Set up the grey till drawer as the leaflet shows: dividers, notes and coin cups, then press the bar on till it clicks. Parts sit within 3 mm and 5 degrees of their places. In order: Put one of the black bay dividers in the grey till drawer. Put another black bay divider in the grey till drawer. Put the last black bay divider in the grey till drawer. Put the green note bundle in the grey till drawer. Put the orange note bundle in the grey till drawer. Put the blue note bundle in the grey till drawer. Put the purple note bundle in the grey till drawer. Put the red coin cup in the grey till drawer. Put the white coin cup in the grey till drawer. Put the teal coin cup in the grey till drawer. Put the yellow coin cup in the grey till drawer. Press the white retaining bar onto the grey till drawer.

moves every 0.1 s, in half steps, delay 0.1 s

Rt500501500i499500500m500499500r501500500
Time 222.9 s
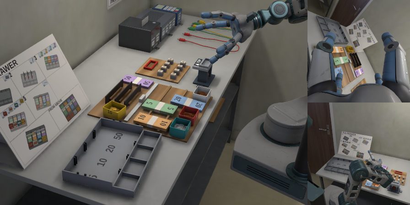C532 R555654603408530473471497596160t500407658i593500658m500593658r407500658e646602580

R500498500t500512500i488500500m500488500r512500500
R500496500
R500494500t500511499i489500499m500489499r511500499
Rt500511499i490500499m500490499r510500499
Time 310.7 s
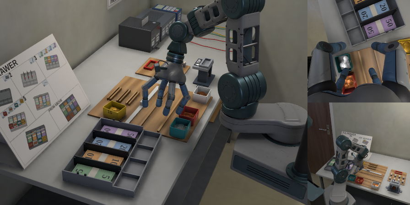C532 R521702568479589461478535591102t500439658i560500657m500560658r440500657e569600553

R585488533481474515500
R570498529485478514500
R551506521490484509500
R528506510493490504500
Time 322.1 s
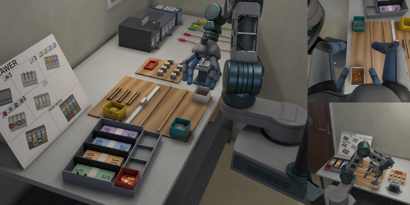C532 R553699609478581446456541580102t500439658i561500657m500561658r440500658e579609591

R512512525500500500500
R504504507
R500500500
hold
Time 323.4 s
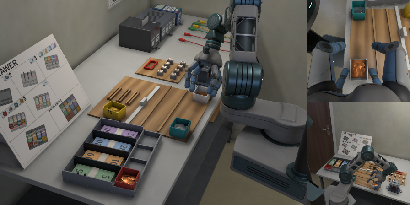C532 R554711613477581446457542580102t500439658i561500657m500561658r440500658e579616596

Rt500506500i494500500m500494500r506500500
Rt500512500i488500500m500488500r512500500
R499500499t500512500i488500500m500488500
Rt500504499i494500499m500494499r506500499
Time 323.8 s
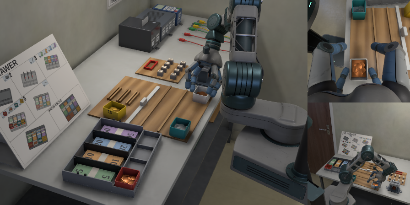C532 R554711613477581446458542580087t500448658i553500657m500554658r447500658e579615595

Rt500511497i481500496m500480496r520500496
Rt500520494i467500490m500465489r536500489
Rt500525492i462500485m500456484r544500483
Rt500492503i513500503m500497500r503500500
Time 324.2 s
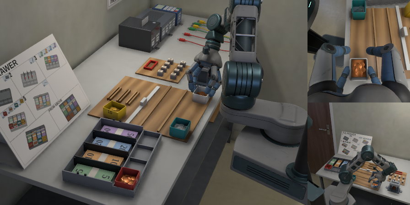C532 R554711613477581446458542580066t500465653i528500652m500550657r450500658e579615595

hold
Rt500483505i527500509m500496500r503500500
Rm500494500r505500500
Rr506500499
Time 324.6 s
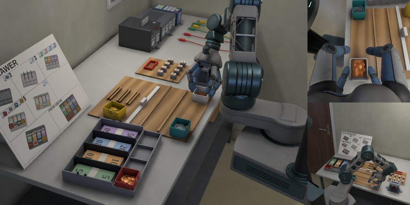C532 R554711613477581446457542580079t500453657i545500657m500552658r448500658e579615595

Rm500492499r507500499
Rr508500499
Rm500491499r509500499
Rm500490499r509500498
Rr510500498
R500498500m500489498r511500498
R500484500
R500466500m500488498r512500498
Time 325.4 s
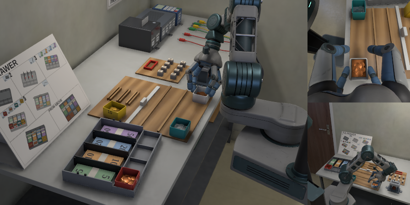C532 R554710613477581446458542580079t500453657i547500658m500551658r449500658e579615595

R497442494m500487498r513500498
R491428481m500487497r513500497
R475440452499498501500m500486497r514500497
R461464422496498504500t500497500i503500500m500489497r512500497
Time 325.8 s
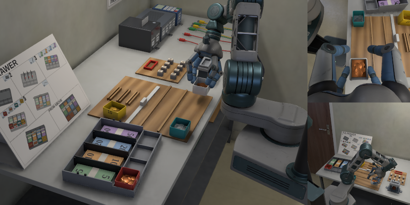C532 R552697608477581446457541581079t500453657i547500658m500551658r449500658e579609589

R449484403497496506500
R449494400497496506500i503500500
R448498401
R449498403497498503500m500488498
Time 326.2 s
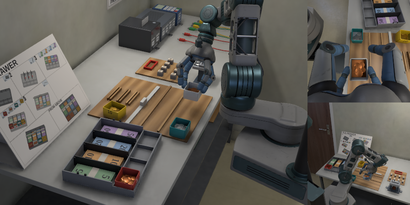C532 R540696588476579444454541579082t500450657i550500658m500551657r450500657e574605574

R449498403497498503500
R449498403497496506500
R449498403497496506500
R448498401m500487498
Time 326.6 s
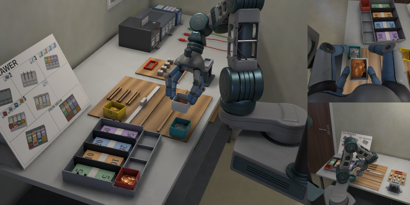C532 R529695567475578442451541577082t500450657i550500658m500551657r450500657e571602561

R448498401498498504500
R449498403497496506500
R449496403r512500498
R449496403498498504500
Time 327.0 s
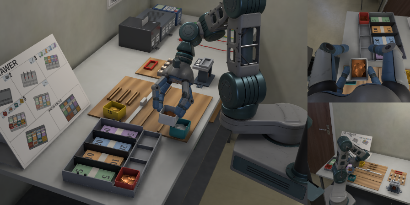C532 R517695546475576440449542575082t500450657i550500658m500551657r449500657e568601550

R448498401497498506500
R449498403497498506500m500487498e485504454
R448498404498498504500
R448498401498498504500
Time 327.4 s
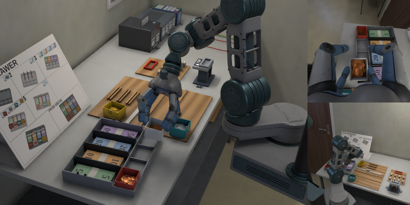C532 R506695526474575439446541574082t500450657i550500658m500551657r449500657e565602540

R446502403497498506500
R449506409497498506500
R461516428498498504500m500486498
R475524455
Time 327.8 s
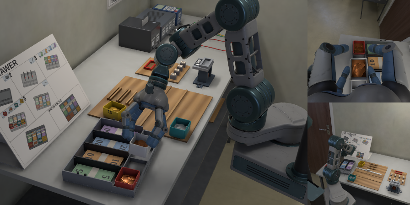C532 R496697507474573437444541572082t500450657i550500658m500551657r449500657e559604535

R488516481500500503500
R496506496
hold
hold
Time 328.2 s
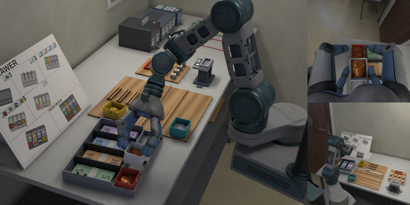C532 R494699504473573437443541571082t500450657i550500658m500551658r449500657e557604534

hold
R500508503501502501500r513500498
R501518504
R501522504m500486497
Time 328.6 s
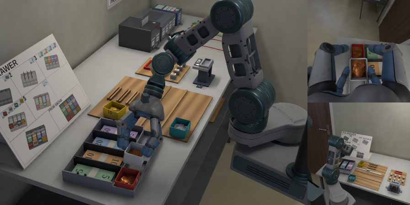C532 R494701505472573437444540572082t500450657i550500658m500550658r449500657e557605535

R501522501500502500500
R503516500
R506510497
R503508500499500496500r514500498
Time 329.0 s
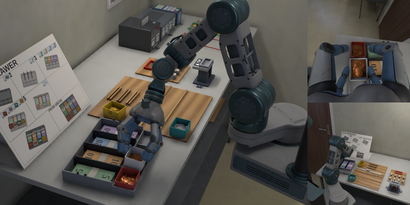C532 R495705505471573438444540573081t500450657i550500658m500550657r449500657e555606536

R497510503498498491500
R494510508499498490500
R495508510499500490500
R496508501505500490500
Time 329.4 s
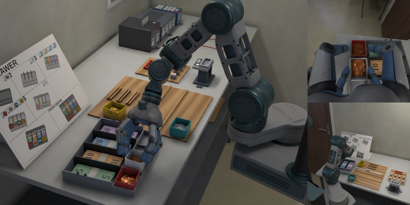C532 R494707506476573436447545572081t500450657i550500658m500550657r449500658e551608539

R494512497510500491500r514500498
R495514491516500491500
R495514491516500494500t500494500i506500500m500493498r508500498
R497508494511500498500t500489500i511500500m500499499r502500499
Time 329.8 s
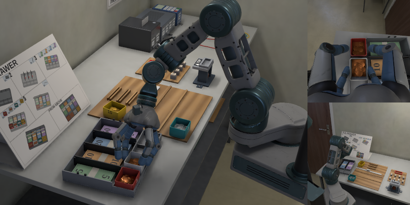C532 R493711504482580443449542575083t500449657i551500658m500551657r449500658e550608534

R499502499m500501499r500500499
Rm500502500r499500500
Rm500503500r498500500
Rm500504500r496500500
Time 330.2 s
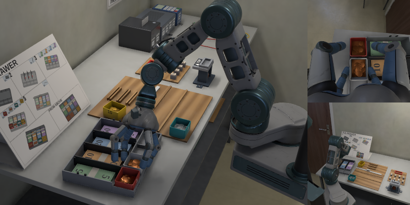C532 R493711504482581444449541576095t500439657i560500658m500553657r447500658e550608533

Rm500505500r495500500
Rm500506500r495500500
Rr495500500
hold
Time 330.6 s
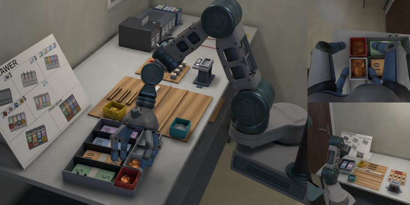C532 R493711504482581445449540576101t500439657i561500658m500560657r441500657e550608533

hold
hold
R501474501
R505450506
R523440531500502500500
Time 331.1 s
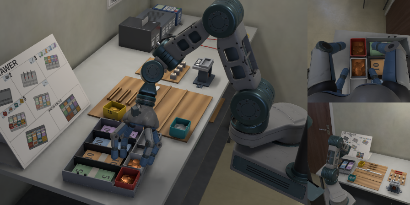C532 R493706505482581445449540576102t500439657i561500658m500560657r440500657e554606532

R541448560499504499500
R556468582499504499500
R563486589499504499500
R564498591
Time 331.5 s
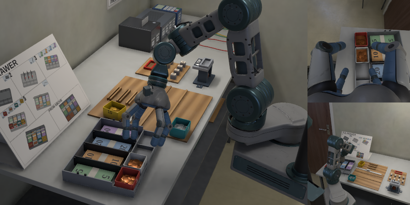C532 R504698519480581445452541578102t500439657i561500658m500560657r440500657e564602535

R564500593499504499500
R565502595e520498522
R567502594500504497500e515502519
R565502589500504497500
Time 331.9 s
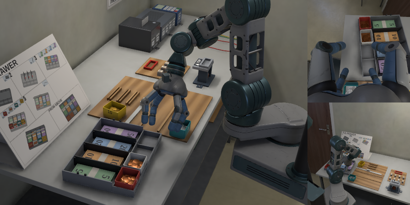C532 R518698539478581445454541579102t500439657i561500658m500560657r440500657e569601540

R563504589
R551512573500502497500
R536516551
R520512525
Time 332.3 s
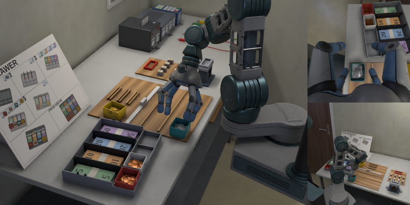C532 R529700553477581446456541580102t500439657i561500658m500560657r440500657e571601547

hold
hold
R499500499500500500500
R499504501
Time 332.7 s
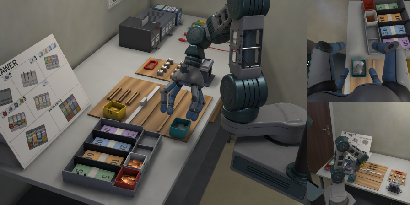C532 R530701555477581446456541580102t500439657i561500658m500560657r440500657e571601548

R499522501
R500542500
R500548500e489516518
R500542500e491516514
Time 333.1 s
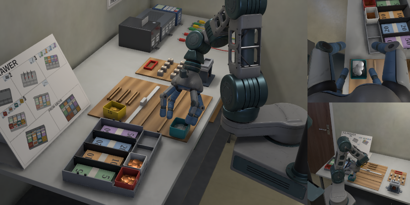C532 R529708555477580445456542580102t500439657i561500658m500560657r440500657e569603552

R500526497e495508507
Re499500501
hold
Rt500506500i494500500m500493500r506500500
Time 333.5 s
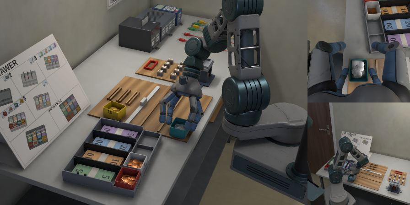C532 R529711555477581446456542580102t500439657i561500658m500560657r440500657e568605554

Rt500512500i488500500m500487500r512500500
Rt500512500i488500500r512500500
Rt500504499i493500499m500493499r507500499
Rt500510498i482500496m500481496r519500496
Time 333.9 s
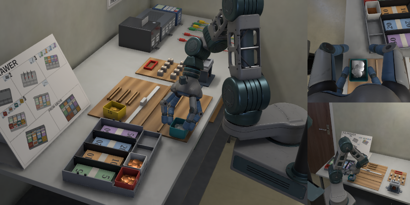C532 R529711555477581446457541580082t500451657i550500657m500552657r448500658e568605554

Rt500520494i468500489m500465489r536500489
Rt500526492i461500484m500456483r545500483
R501498501t500493502i512500503m500498500r503500500
Rm500498501r503500501
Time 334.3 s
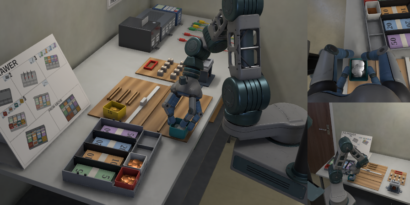C532 R529711555477581446456542580060t500470652i520500648m500549657r449500657e568605554

Rr504500500
Rm500495500r507500499
Rm500494500
R500500500i502500501m500493500r508500499
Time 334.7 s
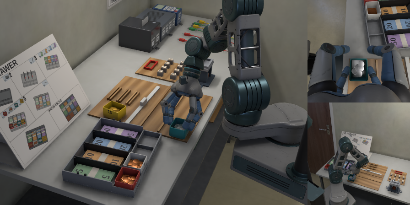C532 R530711555477581446457541580079t500453657i548500658m500551659r448500658e568605554

Rr509500499
Rm500492499r510500499
Rr511500498
Rm500491498
R500498500m500490498r512500498
R500486500r513500498
R500470500m500489498
R500450500r514500498
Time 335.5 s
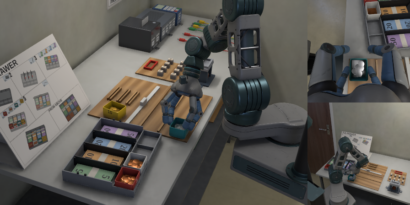C532 R529709555477581446456541580079t500453657i548500658m500551658r449500658e569604552

R495438494m500488497r514500497
R476442473498498504500m500487497r515500497
R454454450495496507500t500497500i503500500m500489497r512500497
R441474432494494508500
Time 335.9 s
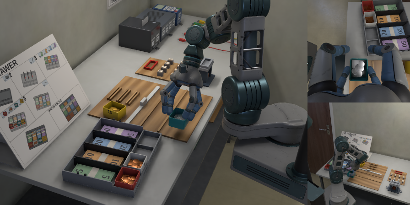C532 R526698551476580445455541580079t500453657i548500658m500551658r450500658e570601544

R437488428494492508500
R435494426494492511500i501500500
R432498426494494511500
R434502428494494511500m500488498
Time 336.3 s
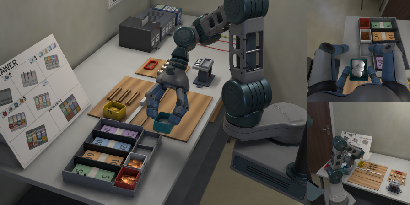C532 R512695536475577441449541575082t500450657i550500658m500551657r450500657e566602542

R438508432494494511500
R453516448
R472524469497500506500m500487498
R488518487498500504500
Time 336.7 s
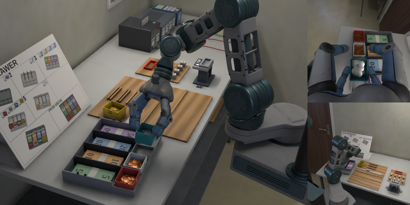C532 R500697523474573437444541572082t500450657i550500658m500551657r450500657e560604542

R496506498
hold
Rm500487498
Rm500486498
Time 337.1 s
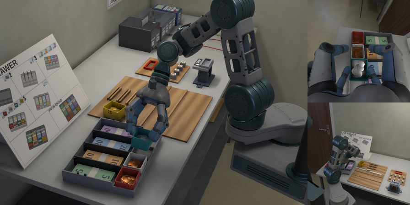C532 R499699522473573437443541572082t500450657i550500658m500551657r450500657e559605543

R500508500500498500500
R501518499500494500500
R501522499
R501522501
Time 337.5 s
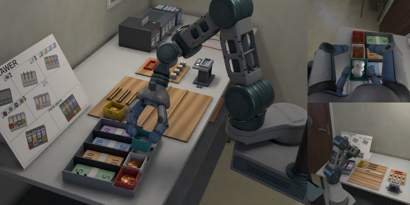C532 R499702522474572436441541570082t500450657i550500658m500551657r449500657e557606545

R503516500
R506512500
R503510500499500496500
R499510501498500491500
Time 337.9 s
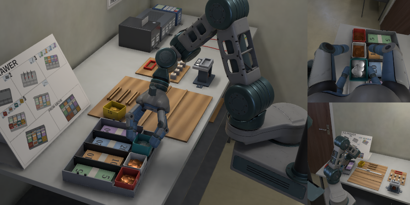C532 R500705522474572436441541570081t500450657i550500658m500551658r449500657e555607546

R496510504498500489500
R497508508499500490500
R496508504503498492500
R494510497510498491500
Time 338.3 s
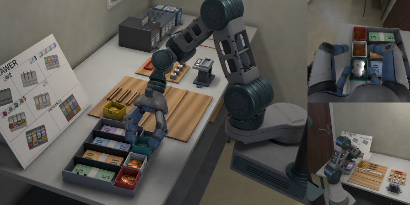C532 R499707523480573435444546569082t500450657i550500658m500551658r449500657e552609548

R495514491515500489500m500486498
R495514488516500494500t500496501i504500500m500489498r509500498
R496510493510500496500t500489501i511500500m500498499r500500499
R500504497506500497500t500490500m500499499r498500499
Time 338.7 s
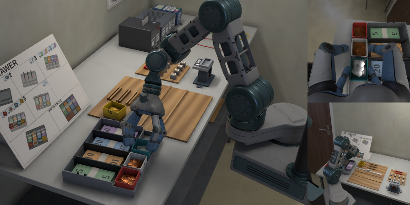C532 R498711521485580442447543573084t500448658i552500658m500551658r449500657e551609543

Rm500501499r497500499
R501498501m500502500r497500500
Rm500504500r496500500
Rm500504500r495500501
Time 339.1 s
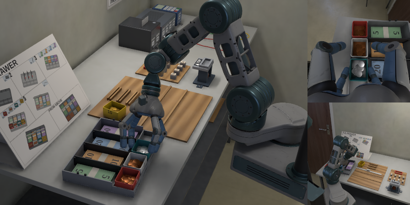C532 R498711521485581443447542573095t500439657i561500658m500553657r445500657e551608543

Rm500506500r495500501
Rm500505500
Rm500504500
hold
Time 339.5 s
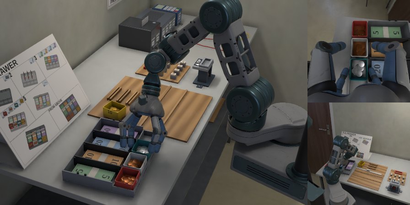C532 R498711521485581443447542574102t500439657i561500658m500560657r440500658e551608543

Rr499500500
hold
R500498500
R499478501
R498454504500502500500
R494444517501514501500
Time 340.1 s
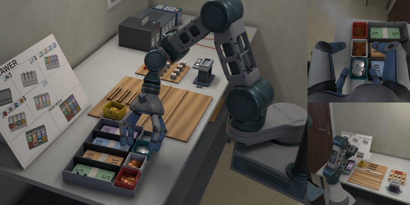C532 R498706521485581443448542574102t500439657i561500658m500560657r440500658e554607542

R486452532500528500500
R480468543499536501500
R477482549499538501500
R478492550500538500500
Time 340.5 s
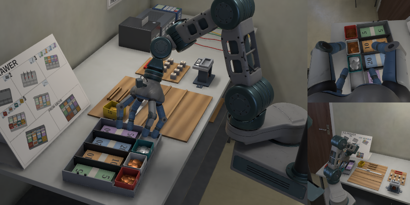C532 R494699530471581448466542584102t500439657i561500658m500560657r439500658e560604540

R479496549500540500500
R478498547500540500500
R478500547500540500500
R477500549500540500500
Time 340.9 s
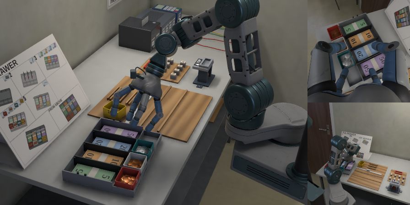C532 R489698540458581458492543590102t500439657i561500658m500560657r439500658e562603540

R478500547501540501500
R478500547503538500500
R477500546503538500500
R477498549501540501500e503504486
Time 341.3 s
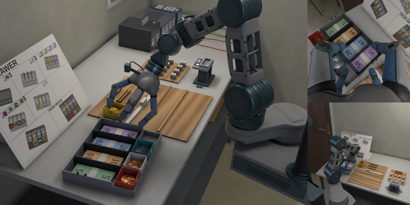C532 R484699551448581472518542589102t500439657i561500658m500560657r439500658e563603539

R478498547500540500500
R478500544500540500500
R477502549503540500500
R477500549503540500500
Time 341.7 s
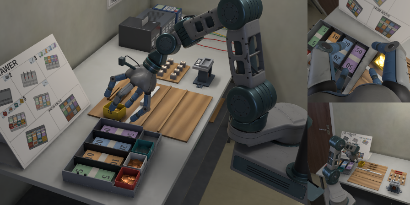C532 R479699562443581489543542580102t500439657i561500658m500560657r439500658e563603537

R477498546501540501500
R477500546500540500500
R475500547501540499500
R475500547503540500500
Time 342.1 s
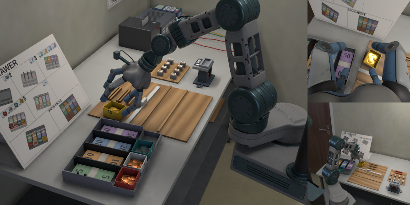C532 R475699573442581506565542564102t500439657i561500658m500560657r439500658e560604536

R475500544501538501500
R477500546501538501500
R477504546501540499500
R478508542501536499500
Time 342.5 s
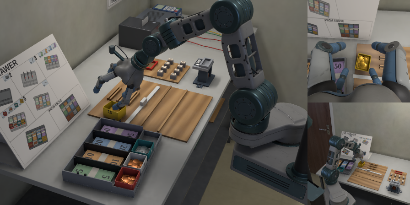C532 R470699583446581522580542543102t500439657i561500658m500560657r439500658e556606536

R480514535503530500500
R489512524501520501500
hold
hold
